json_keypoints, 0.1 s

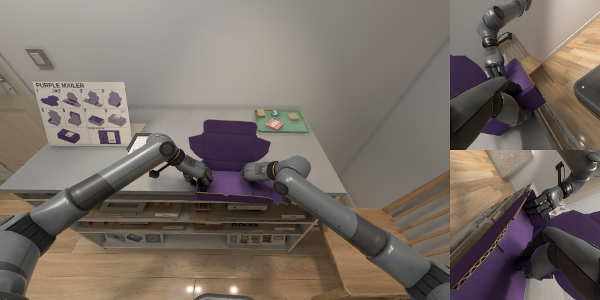R 542 -74 872, 45 5 -89, 10 99 10, 0, tips 16 37 124, 24 50 125, 6 51 123, -13 50 121. L 493 132 882, -1 0 -100, 2 100 0, 12, tips 17 -44 122, 26 -73 124, 6 -73 123, -15 -72 120. Base. Camera 125 5 1450, 71 4 -71, 5 -100 0
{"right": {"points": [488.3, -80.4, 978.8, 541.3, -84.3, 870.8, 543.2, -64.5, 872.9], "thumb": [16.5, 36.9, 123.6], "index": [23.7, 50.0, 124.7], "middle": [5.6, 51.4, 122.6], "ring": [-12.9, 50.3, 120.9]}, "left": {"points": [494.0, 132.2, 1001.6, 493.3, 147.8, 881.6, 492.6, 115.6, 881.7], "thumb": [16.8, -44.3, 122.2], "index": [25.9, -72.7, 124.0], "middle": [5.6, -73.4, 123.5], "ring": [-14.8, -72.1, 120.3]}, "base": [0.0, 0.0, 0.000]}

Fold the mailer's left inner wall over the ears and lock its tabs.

{"right": {"points": [491.1, -81.0, 958.4, 541.9, -86.5, 849.4, 543.8, -66.7, 851.1], "thumb": [20.2, 64.1, 111.9], "index": [22.9, 34.1, 117.3], "middle": [5.6, 48.9, 121.1], "ring": [-13.0, 47.7, 119.5]}, "left": {"points": [498.3, 130.2, 1001.6, 497.2, 139.6, 881.5, 496.8, 119.2, 881.7], "thumb": [19.0, -63.9, 113.0], "index": [25.9, -63.7, 123.0], "middle": [5.6, -71.1, 122.8], "ring": [-14.9, -68.7, 119.6]}}
